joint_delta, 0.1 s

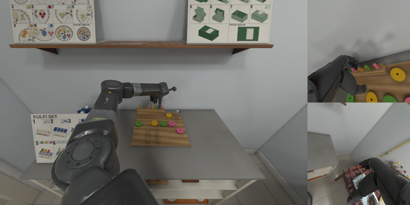R joints 125 50 -63 104 96 -115 55, 352 -233 587, 0 0 -100, 100 0 0, 96, tips 15 -12 123, 21 106 124, 4 106 125, -13 107 122, -28 104 102. L joints 87 65 -101 77 54 -76 94, 501 572 160, 0 0 -100, -28 -96 0, 56, tips 15 -11 124, 24 -82 126, 6 -82 125, -10 -40 66, -21 -39 60. Torso joints 396. Base. Head 50 35. Camera 47 69 664, 52 63 -58, 77 -64 0

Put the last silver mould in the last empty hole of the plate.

R501499500497500499499500 L514420480450515503500499t500500500i500500500m500500500r500500500l500500500 T499 B500500500
